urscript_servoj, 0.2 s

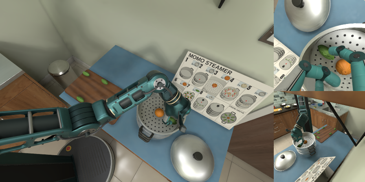R joints 0 43 65 -44 -74 -126, 674 -104 196, 15 -21 -97, -56 79 -26, 45, tips 0 30 107, 27 16 152, -27 16 152. Torso joints 741. Base. Camera 437 -174 739, 23 44 -87, 90 -44 1
servoj([-0.0007, 0.7547, 1.1363, -0.7646, -1.2928, -2.2072])
rq_move(177)
set_thumb([0.000, 0.030, 0.107])
set_index([0.027, 0.016, 0.152])
set_middle([-0.027, 0.016, 0.152])
set_torso([0.741])
set_base([0.000, 0.000, 0.0000])

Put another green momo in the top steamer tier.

servoj([-0.0342, 0.8008, 1.1139, -0.8147, -1.3624, -2.1210])
set_thumb([0.000, 0.030, 0.106])
set_base([0.000, 0.000, 0.0005])
